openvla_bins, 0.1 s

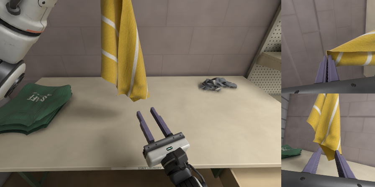R 20 73 496, -39 -65 65, 92 -22 33, 44. L -69 -333 358, -16 -40 90, 0 91 41, 2. Base. Head 0 34. Camera 1346, 0 -83 -56

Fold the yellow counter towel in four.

128 128 128 128 128 128 87 128 128 128 128 128 128 8 128 128 128 128 128
